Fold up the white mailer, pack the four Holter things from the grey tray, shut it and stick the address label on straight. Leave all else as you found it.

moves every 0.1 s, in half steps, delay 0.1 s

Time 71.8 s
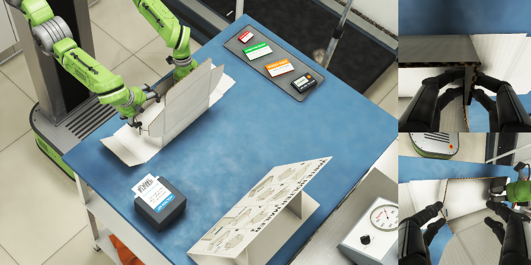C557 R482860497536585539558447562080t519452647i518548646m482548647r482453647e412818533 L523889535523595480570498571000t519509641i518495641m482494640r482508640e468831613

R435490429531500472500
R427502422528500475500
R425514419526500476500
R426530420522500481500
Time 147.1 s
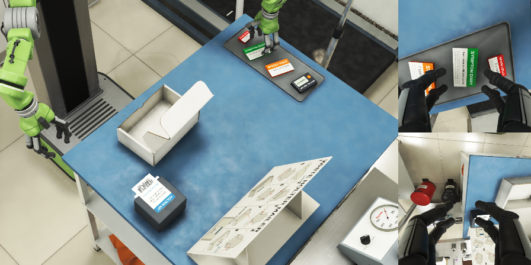C557 R423837449533593486561490578040t518472646i518528647m482528647r482472647e393803530 L588879591500600500454499589069t519543646i518457647m482458647r482543647e514811614

L498498501500500500500
hold
hold
hold
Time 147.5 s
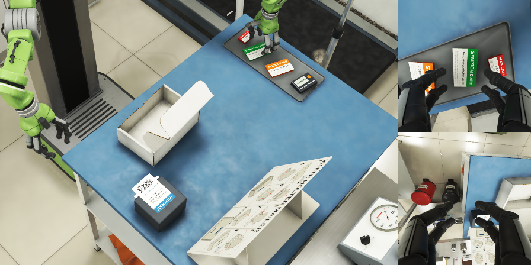C557 R423837448532594486561490578040t518472646i518528647m482528647r482472647e393803530 L587880591500600500454499589069t519543646i518457647m482458647r482543647e514811614

hold
R496498502 L496496502
R494498501 L495494504
L495496504
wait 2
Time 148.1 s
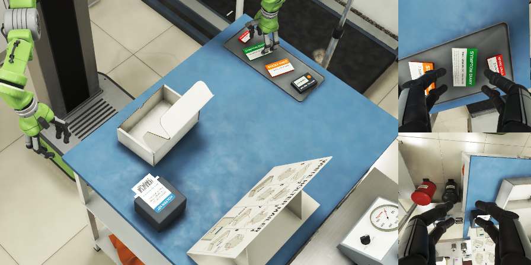C557 R422837448532594486561490578040t518472646i518528647m482528647r482472647e393803530 L587879592500600500454500589069t519543646i518457647m482458647r482543647e513811614

L499504503
L500512504499498498500
L500528504
L499540503
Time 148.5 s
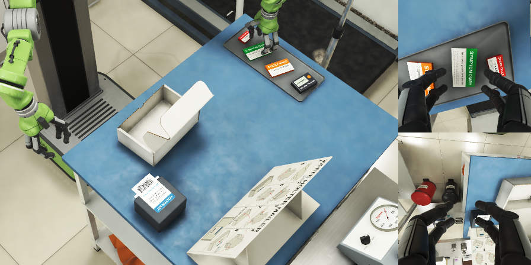C557 R422837448532594486561490578040t518472646i518528647m482528647r482472647e393803530 L587880592500600500454500589069t519543646i518457647m482458647r482543647e513812615

L498544501
L498536501500500500500
L498522501
hold
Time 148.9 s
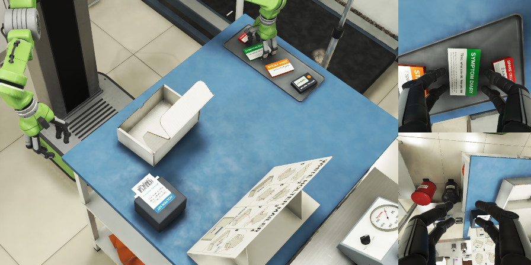C557 R422837448532594486561490578040t518472646i518528647m482528647r482472647e393803530 L588888592500600500453500588069t519543646i518458647m482458647r482543647e515812614

Lr500499500
Lm500499500
Lt500497500i500503500m500503500r500497500
Lt500491500i500508500m500508500r500491500
Lt500488500i500512500m500512500r500488500
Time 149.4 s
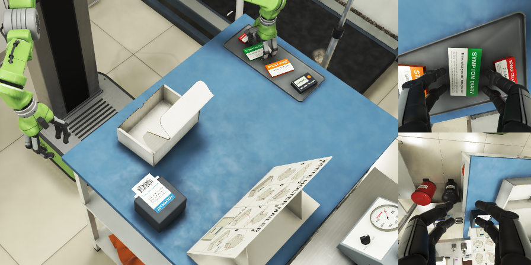C557 R422837448533594486561490578040t518472646i518528647m482528647r482472647e393803530 L588888592501600500453500588068t519542646i518458647m482458647r482543646e515812614

Lt500488500i500512500m500512500r500488500
Lt500494500i500512500m500512500r500488500
Lt500498500i500503500m500503500r500498500
Lt500494498i500509498m500509498r500494499
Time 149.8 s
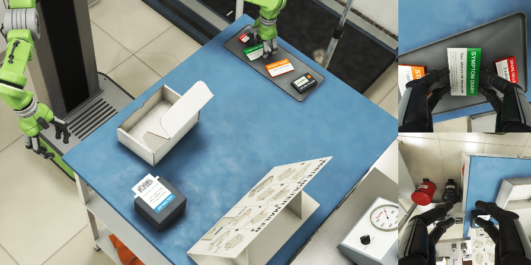C557 R422837448533594486561490578040t518472646i518528647m482528647r482472647e393803530 L588888592501600500453501588054t519534647i518464647m482465647r482535647e515812614

Lt500492498i500511498m500511497r500491498
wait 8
L494504505
L494490505
L495472503
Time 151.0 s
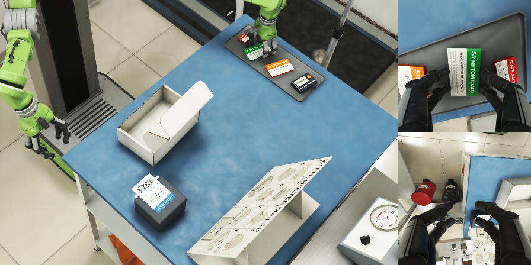C557 R422837448532594486561490578040t518472646i518528647m482528647r482472647e393803530 L588888592500600500453500588053t519534647i518464646m482465646r482535646e515812614

L498446501
L498434501
L496452502
hold
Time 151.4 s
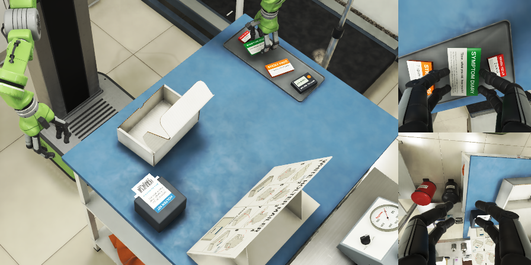C557 R422837448532594486561490578040t518472646i518528647m482528647r482472647e393803530 L588879592501600500453500588053t519534647i518464646m482465646r482535646e513812615

L498496501
hold
hold
hold
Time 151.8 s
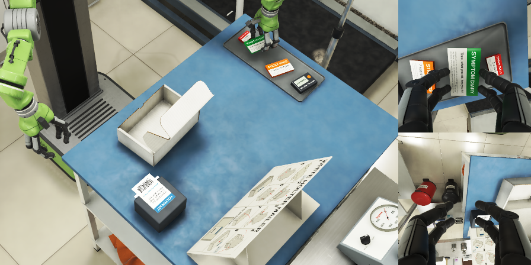C557 R422837448532594486561490578040t518472646i518528647m482528647r482472647e393803530 L587878592500600500453500588053t519534647i518464646m482465646r482535646e513811615

R489500492 L459484471497492499500
R484500481 L419470439496486497500
R485500483 L394464423496484495500e417542485
L393466421496484495500e422532487
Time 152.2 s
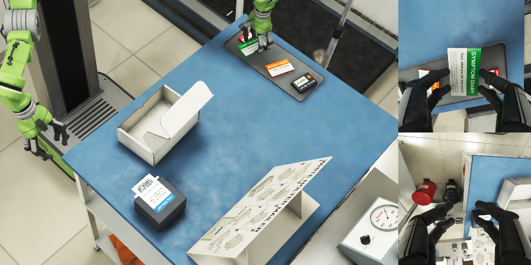C557 R421837446532594486561490578040t518472646i518528647m482528647r482472647e392803528 L578874584502600498448502585053t519534647i518464646m482465646r482535646e507814614

L395476422495482498500e429526488
L395482422495482498500
L396490424496482500500
L395490422495484498500
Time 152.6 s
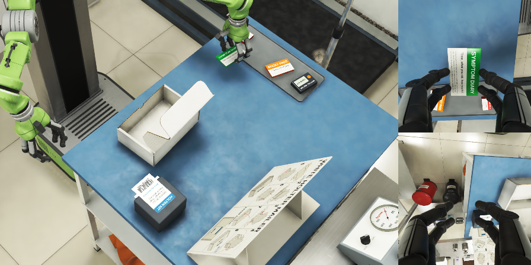C557 R420838445533594486561490578040t518472646i518528647m482528647r482472647e392802527 L557869568506600496438507578053t519534647i518464646m482465646r482535646e491821611

R499498503 L394490420495484498500
L393490421495482498500
L393490421495482498500
L394492420495484498500
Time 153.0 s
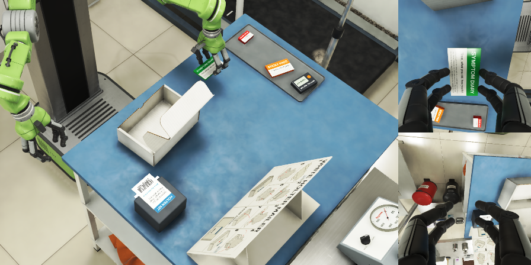C557 R420838445532594486561490578040t518472646i518528647m482528647r482472647e392802527 L536867551509599493429511570053t519534647i518464646m482465646r482535646e479822610

L399494416496486500500
L406496412497490504500e481492460
L412498405501494506500e490484443
L422500398503498507500e499474425
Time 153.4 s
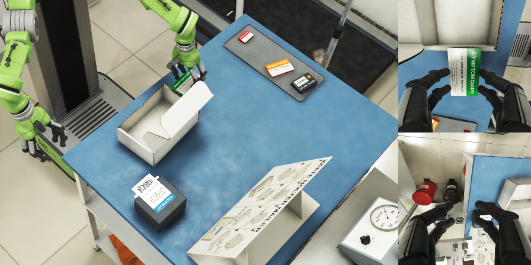C557 R420838445532594486561490578040t518472646i518528647m482528647r482472647e392802527 L516866533510599493423512563053t519534647i518464646m482465646r482535646e473821605

Re499498498 L442504395508500512500e512460405
L460512399510500515500
L479534430506500513500
L492562466503500507500
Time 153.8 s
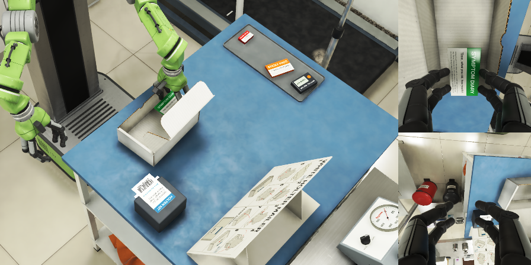C557 R420838445532594486561490578040t518472646i518528647m482528647r482472647e392803527 L505869512502600500422502563053t519534647i518464646m482465646r482535646e475814587

L499582494
L501582502
L503568505
L502544504
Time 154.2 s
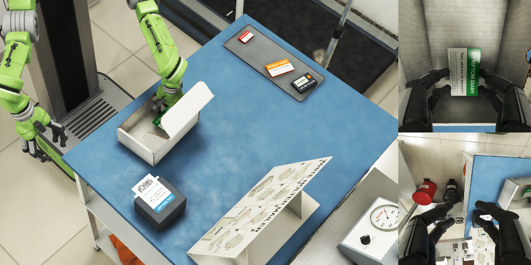C557 R420838445532594486561490578040t518472646i518528647m482528647r482472647e392802528 L504885510499600501422499563053t519534647i518464646m482465646r482535646e476813581

L502520504
L502508504
hold
hold
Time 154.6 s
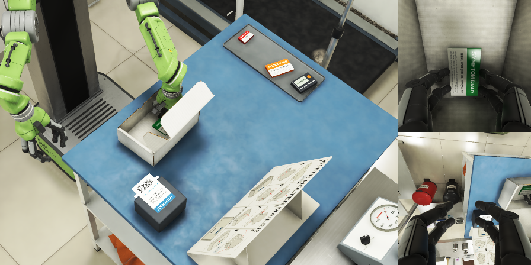C557 R420838445533594486561490578040t518472646i518528647m482528647r482472647e392802527 L505889510500600500422500563053t519534647i518465646m482465646r482535646e476815581

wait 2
R502498504
L503500505
hold
R500496504
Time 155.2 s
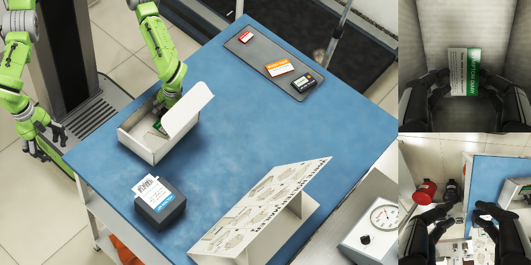C557 R420838445533594486561490578040t518472646i518528647m482528647r482472647e392802528 L505889510500600500422500563053t519534647i518465646m482465646r482535646e476815581

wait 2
Lt500496499i500505499m500505499r500496499
Lt500501500i500501500m500501500r500500501
Li500499500m500499500r500501500
Lt500501500i500498500m500498500r500501500
Lt500502500i500497500m500498500r500502500
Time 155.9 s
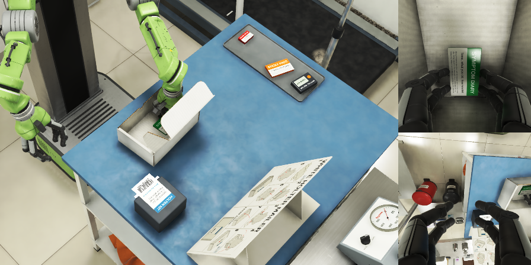C557 R420837446533594486561490578040t518472646i518528647m482528647r482472647e392802528 L505889510500600500422500563056t519536647i518463646m482464646r482536646e476815581

Lt500503500i500497500m500497500r500503500
Lt500505500i500494500m500494500r500505500
Li500494500m500494500r500505500
Li500494500m500494500r500505500
Li500495500
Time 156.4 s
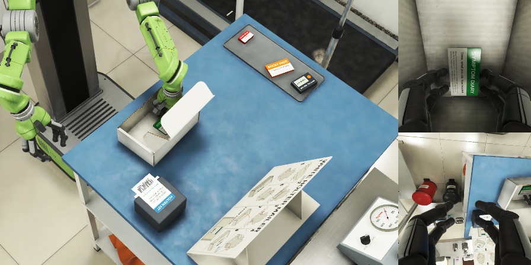C557 R420837446533594486561490578040t518472646i518528647m482528647r482472647e392802528 L505889510500600500422500563064t519540647i518459646m482460646r482540646e476815581

L499488503r500503500
L499466503i500498501m500498501
L499438503i500502500m500501500r500499500
L501416502i500504500m500502500r500498500
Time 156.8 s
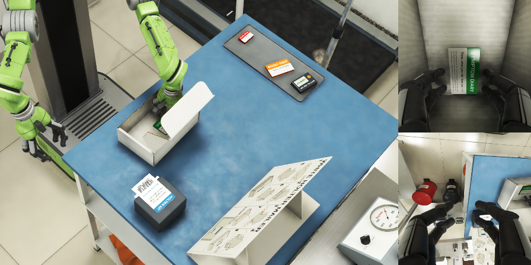C557 R421837445532594486561490578040t518472646i518528647m482528647r482472647e392802528 L505886510500600500422500563070t519541647i518455646m482456646r482543646e476815582

L502412517498500496500m500503500
L505422542495500494500
L518448574493500490500
L538472597492500488500
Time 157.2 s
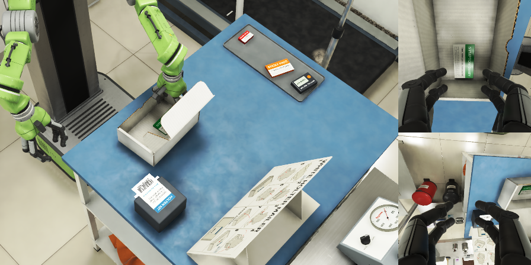C557 R420838445533594486561490578040t518472646i518528647m482528647r482472647e392802528 L505870513503600498422503563066t519541647i518458646m482458647r482542646e475813586

L558492610493500490500
L572500612495500494500
L579504608
L582506605502502499500
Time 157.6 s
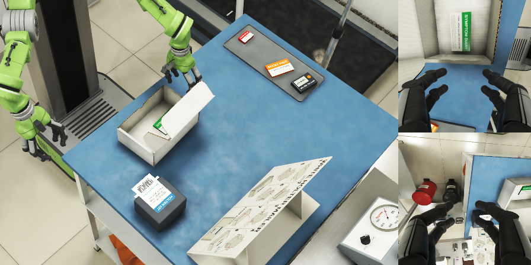C557 R420837446533594486561490578040t518472646i518528647m482528647r482472647e392802528 L516866533509599491423513563066t519541647i518459646m482459647r482542646e472820604

L584510604504502500500
L584514604505502502500
L581514603504502505500
L579514604504502505500
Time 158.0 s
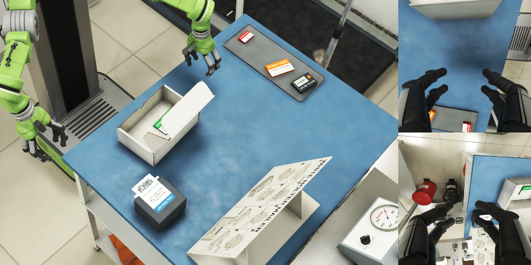C557 R420837446533594486561490578040t518472646i518528647m482528647r482472647e392802527 L532868554508599493424511564066t519541647i518459646m482459647r482542646e474822613

L582514605506500504500
L581514603506500504500
L582514600505502502500
L579516599505502502500
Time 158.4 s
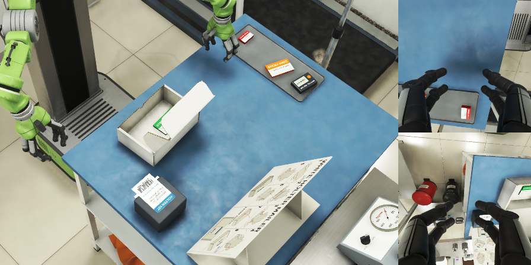C557 R420837446533594486561490578040t518472646i518528647m482528647r482472647e392802528 L549871575504600495424506565066t519541647i518459646m482459647r482542646e481822617

L575518595505502502500
L571522592504502503500
L568522585504502503500
L563520579
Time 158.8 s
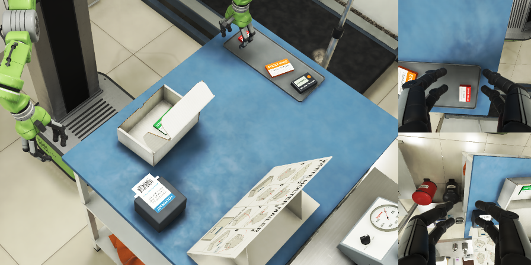C557 R421837446533594486561490578040t518472646i518528647m482528647r482472647e392802528 L564875594501600498425502566066t519541647i518459646m482459647r482542646e490821621

L549514561504500500500
L530508539
R498500501 L512502516
hold
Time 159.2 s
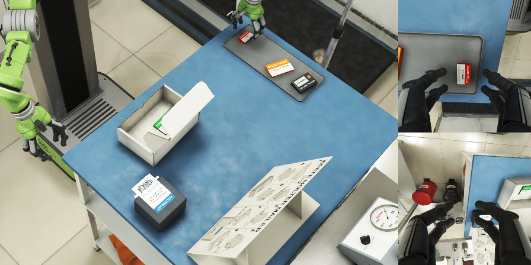C557 R421837446532594486561490578040t518472646i518528647m482528647r482472647e392802528 L574879607499600500425500567066t519541647i518459646m482459647r482542646e499819623

L498498501
hold
hold
hold
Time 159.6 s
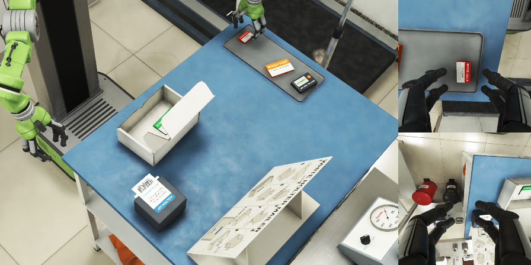C557 R421837446532594486561490578040t518472646i518528647m482528647r482472647e392802528 L574879608500600500425500567066t519541647i518459646m482459647r482542646e499819623

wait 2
L497498499
hold
L497498499
hold
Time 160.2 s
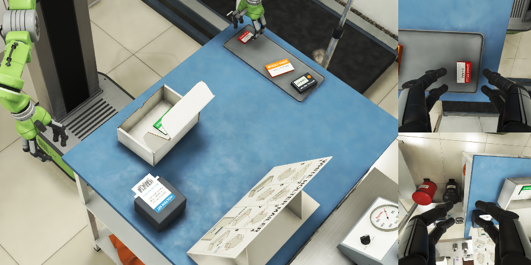C557 R421837446532594486561490578040t518472646i518528647m482528647r482472647e392802528 L574879607500600500425500567066t519541647i518459646m482459647r482542646e499819623

hold
L500504496t500497500i500503500m500503500r500497500
L501508493t500492500i500508500m500508500r500492500
L499508494t500497500i500504500m500504500r500496500
Lt500488498i500517497m500517497r500483497
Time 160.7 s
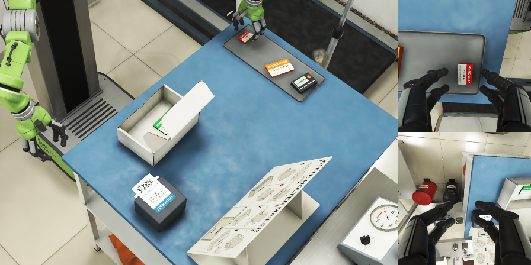C557 R421837446532594486561490578040t518472646i518528647m482528647r482472647e392802528 L575880606500600500425500567057t519536647i518463646m482463647r482537646e499819623

Lt500497500i500503500m500503500r500497500
L499502503t500496500i500503500m500503500r500496500
L499516503t500492499i500511499m500511498r500489499
L499534503t500499501i500500501m500500501r500500501
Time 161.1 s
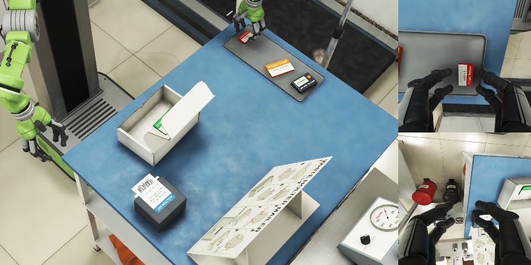C557 R421837446532594486561490578040t518472646i518528647m482528647r482472647e392802528 L575881606500600500425500567045t519531646i518469646m482470646r482531646e499819623

L498540501t500501501m500498501
L498534501
L498520501t500502500
hold
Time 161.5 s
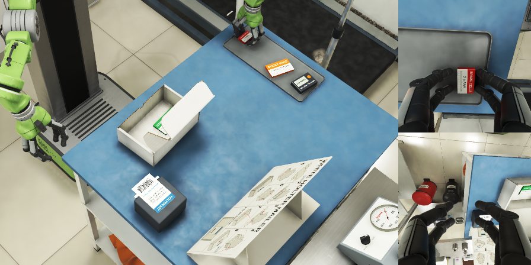C557 R421837446532594486561490578040t518472646i518528647m482528647r482472647e392802528 L575888606500600500425500567043t519530647i518471647m482471647r482530647e499821623

hold
hold
Lt500497500i500502500m500503500r500497500
Lt500491500i500508500m500508500r500492500
Lt500488500i500512500m500512500r500488500
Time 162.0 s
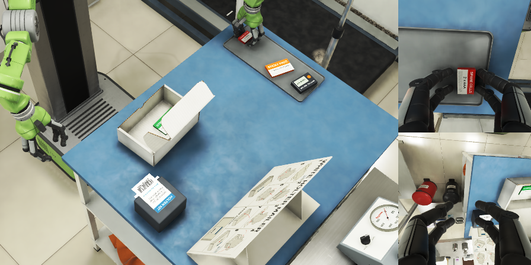C557 R421837446532594486561490578040t518472646i518528647m482528647r482472647e392802527 L575888606500600500425500567043t519530647i518470646m482471647r482530647e499821623

Lt500487500i500512500m500512500r500488500
Lt500497500i500502500m500505500r500495500
Lt500496498i500506498m500506498r500495498
Lt500493496i500512495m500511495r500490495
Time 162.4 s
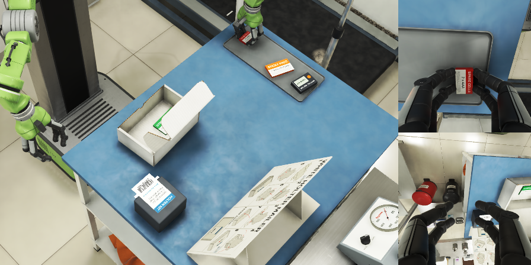C557 R420837446533594486561490578040t518472646i518528647m482528647r482472647e392802527 L575888606500600500425500567030t519522648i518476648m482477648r482523648e499821623

Lt500490496i500515495m500514495r500487495
hold
Lt500491497i500513496
hold
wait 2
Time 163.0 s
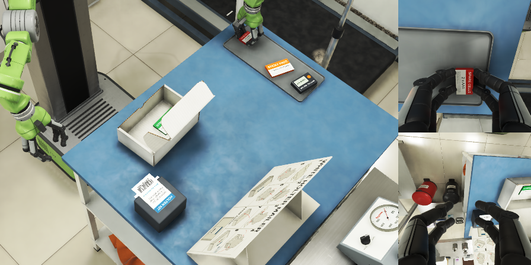C557 R421837446532594486561490578040t518472646i518528647m482528647r482472647e392802528 L575888606500600500425500567029t519522646i518477646m482478646r482523646e499821623

hold
L496500502
L496486502
L497466504
L499442503
L499436503
L498454501
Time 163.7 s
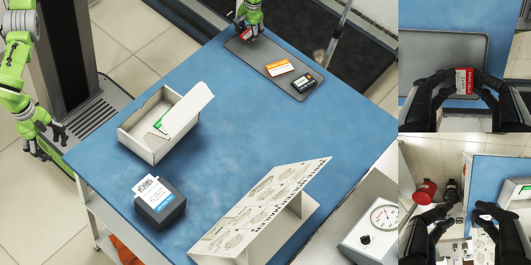C557 R421837446532594486561490578040t518472646i518528647m482528647r482472647e392802528 L575883606500600500425500567029t519522646i518477646m482478646r482523646e499820623

hold
hold
hold
L466490461497498499500
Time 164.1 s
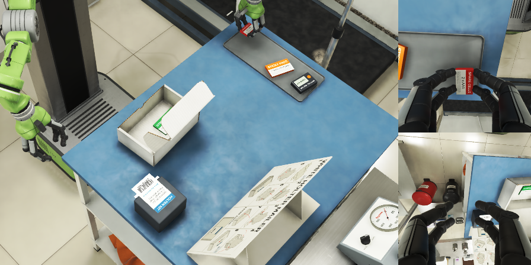C557 R421837446532594486561490578040t518472646i518528647m482528647r482472647e392802528 L574877606500600500425500567029t519522646i518477646m482478646r482523646e499818623

L433482421496498497500
L412480401496498495500
L412478401496498495500
L412480401496498495500
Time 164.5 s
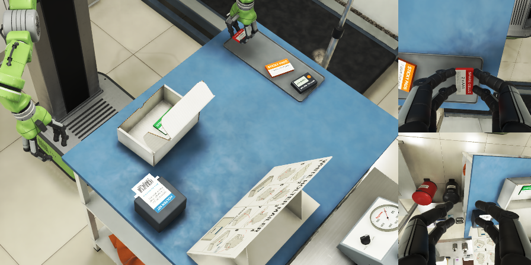C557 R421837446532594486561491578040t518472646i518528647m482528647r482472647e392802528 L564875593502600498425503566029t519522646i518477646m482478646r482523646e490820620

L415484399496498497500e454506482
L416486401495498498500e458506483
L416486401495498498500e464504482
L416484401495498498500
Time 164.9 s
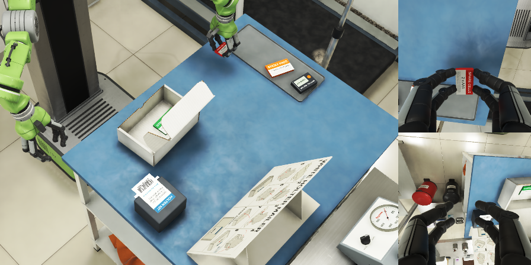C557 R420838446532594486561490578040t518472646i518528647m482528647r482472647e392803527 L547871573506600496424507564029t519522646i518477646m482478646r482523646e480821617

L413484400494498496500
L413486400
L413486400495500498500
L415488399
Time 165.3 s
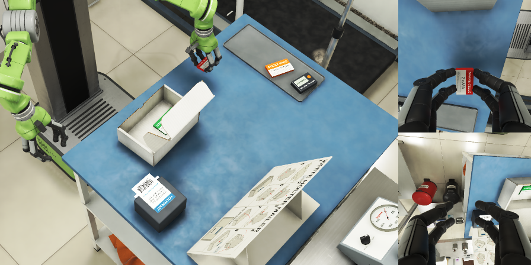C557 R421837446532594486561490578040t518472646i518528647m482528647r482472647e392802528 L530868552509599494423511563029t519522646i518477646m482478646r482523646e474820612

L418490400498498501500
L422494398502498504500
L423500397503500507500
Re499498498 L437502393505500511500e510468406
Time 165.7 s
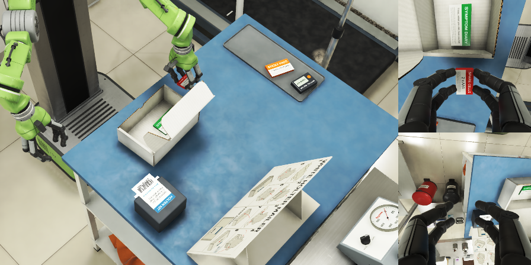C557 R421837446532594486561490578040t518472646i518528647m482528647r482472647e392803527 L514866531509599494423511562029t519522646i518477646m482478646r482523646e472816602

L453508394508500512500
L471526418505500511500
L484548450503500507500
L493574481500500504500
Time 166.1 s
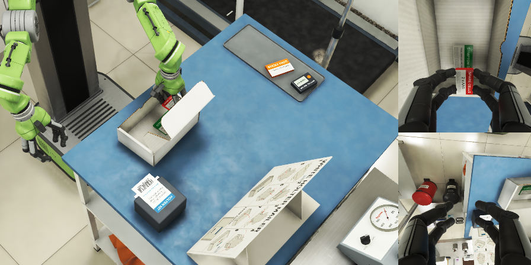C557 R420838445532594486561490578040t518472646i518528647m482528647r482472647e392802528 L503869510502600500422502563029t519522646i518477646m482478646r482523646e475809583

L499578498
L501568506
L503544505
L502522504
